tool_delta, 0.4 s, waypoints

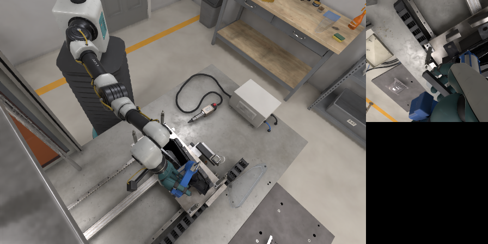R 88 721 135, 85 25 -47, -19 97 16, 70, tips 16 15 127, 21 113 120, 3 87 126, -14 77 124, -30 85 109. Base. Camera 1182, 10 86 50, 99 -11 0

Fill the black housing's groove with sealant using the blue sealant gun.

R528526515515499516485t498515499i500500500m500500500r501488498l501492501 B500500501
